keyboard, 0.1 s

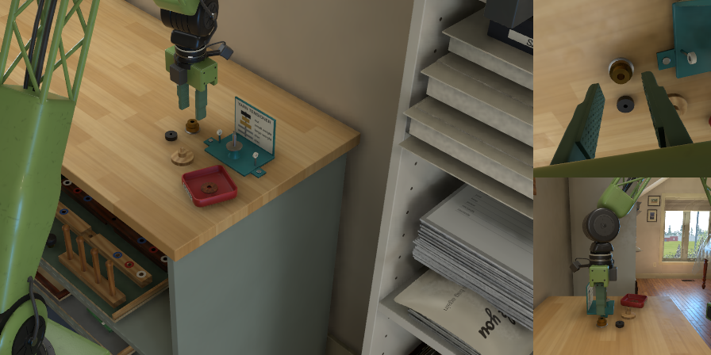R -125 1082 1540, 0 100 0, 71 0 -70, 42. Camera 1130, 2 63 77, 100 -3 0

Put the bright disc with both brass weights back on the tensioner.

> f2
